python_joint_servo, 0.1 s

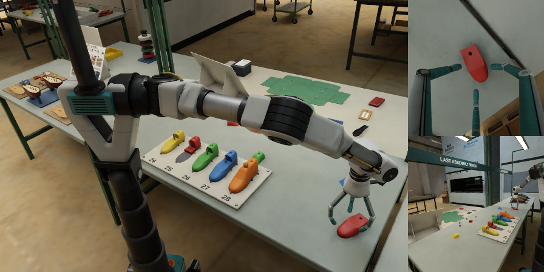R joints 76 120 -124 69 -61 51 -48, 9 -794 48, 0 1 -100, -96 27 0, 82, tips 0 -48 200, 41 24 199, -41 24 200. Torso joints 491. Base. Camera -789 -514 954, 80 19 -57, 17 -98 -10
arm.servo_j([1.320, 2.098, -2.166, 1.202, -1.066, 0.891, -0.846])
arm.gripper.move(0.082)
arm.move_thumb(0.000, -0.048, 0.200)
arm.move_index(0.041, 0.024, 0.199)
arm.move_middle(-0.041, 0.024, 0.200)
torso.move(0.491)
base.move(0.000, 0.000, 0.000)

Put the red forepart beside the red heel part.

arm.servo_j([1.363, 2.077, -2.235, 1.182, -1.056, 0.849, -0.863])
arm.move_thumb(0.000, -0.047, 0.199)
arm.move_index(0.041, 0.024, 0.200)
arm.move_middle(-0.041, 0.024, 0.199)
